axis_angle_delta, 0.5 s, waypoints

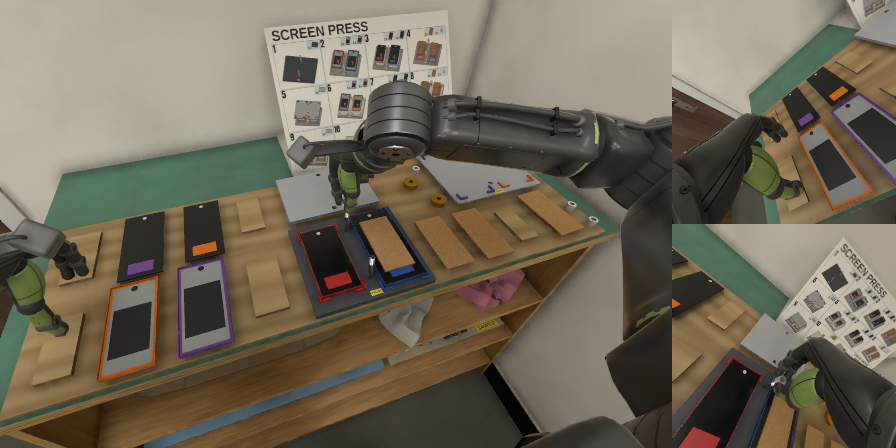R 479 -174 97, 0 0 -100, 100 0 0, 6, tips 15 37 124, 24 57 125, 6 58 125, -10 43 55, -22 42 51. L 417 223 106, 0 0 -100, -100 0 0, 70, tips 15 -4 124, 24 -89 125, 7 -89 125, -10 -41 66, -22 -39 60. Base. Head -19 46. Camera 98 -26 466, 66 -23 -72, -32 -95 0

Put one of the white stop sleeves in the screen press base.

right position: 0.1 -0.3 -0.6; rotation: 0.97 -0.23 -0.03 0.4; gripper: 0.0; thumb: 0.2 1.4 -0.5; index: -0.2 -0.8 -0.3; middle: 0.0 -0.8 -0.4; ring: 0.0 0.0 0.0; little: 0.0 0.0 0.0
left position: 0.0 0.0 0.0; gripper: 7.0; thumb: 0.0 0.0 0.0; index: 0.0 0.0 0.0; middle: 0.0 0.0 0.0; little: 0.0 0.0 0.0
base: 0.0 0.0 0.0
